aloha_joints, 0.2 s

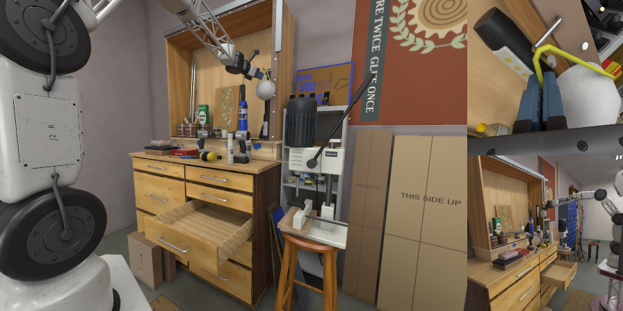R joints -21 2 26 73 -84 32 111, 983 260 1413, 95 -20 -23, -27 -90 -34, 2. Camera 49 -491 1103, 68 72 -14, 73 -69 0
[-0.363, 0.041, 0.454, 1.278, -1.459, 0.558, 1.939, 0.03]

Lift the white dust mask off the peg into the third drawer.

[-0.364, 0.035, 0.446, 1.283, -1.442, 0.560, 1.919, 0.01]
